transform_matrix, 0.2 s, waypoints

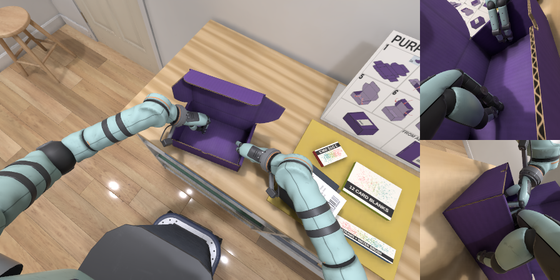R 514 -73 825, 40 16 -90, 0 98 17, 6, tips 12 30 103, 18 47 104, 4 50 105. L 521 84 813, 10 -11 -99, -64 76 -15, 0, tips 11 -39 101, 20 -39 104, 2 -40 104. Base. Camera 269 -61 1440, 34 16 -93, 44 -90 1
right matrix: -0.915 0.004 0.404 0.514 0.074 0.985 0.158 -0.073 -0.397 0.175 -0.901 0.825; gripper: 0.006; thumb: 0.012 0.030 0.103; index: 0.018 0.047 0.104; middle: 0.004 0.050 0.105
left matrix: -0.764 -0.637 0.102 0.521 -0.646 0.755 -0.114 0.084 -0.004 -0.153 -0.988 0.813; gripper: 0.000; thumb: 0.011 -0.039 0.101; index: 0.020 -0.039 0.104; middle: 0.002 -0.040 0.104
base: 0.000 0.000 0.000

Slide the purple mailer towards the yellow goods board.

right matrix: -0.951 -0.004 0.308 0.516 0.054 0.982 0.181 -0.074 -0.303 0.189 -0.934 0.840; gripper: 0.008; thumb: 0.012 0.029 0.103; index: 0.017 0.049 0.104; middle: 0.004 0.052 0.105
left matrix: -0.764 -0.639 0.093 0.521 -0.646 0.756 -0.111 0.085 0.001 -0.144 -0.990 0.804; thumb: 0.011 -0.038 0.101; index: 0.020 -0.040 0.105; middle: 0.001 -0.044 0.107
